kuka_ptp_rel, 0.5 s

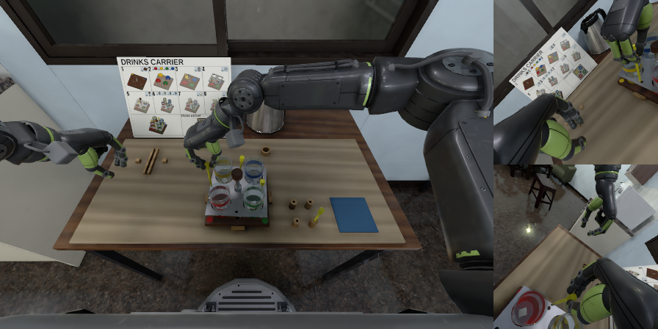R joints 100 15 -102 95 110 -43 -16, 413 107 191, -2 1 -100, 2 100 1, 7, tips 15 32 124, 23 53 124, 7 55 125, -10 42 58, -22 41 53. L joints 97 91 -90 133 77 -63 31, 381 317 215, 0 0 -100, -97 26 0, 19, tips 15 -30 125, 24 -64 125, 7 -64 126, -10 -40 66, -21 -39 59. Torso joints 383. Base. Head 0 52. Camera 97 2 585, 62 0 -78, 0 -100 0

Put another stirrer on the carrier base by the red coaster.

R: PTP_REL {A1 0.30, A2 -0.27, A3 -0.86, A4 0.35, A5 -0.98, A6 -0.14, A7 0.83}
R: GRIP(0.0)
L: GRIP(19.1)
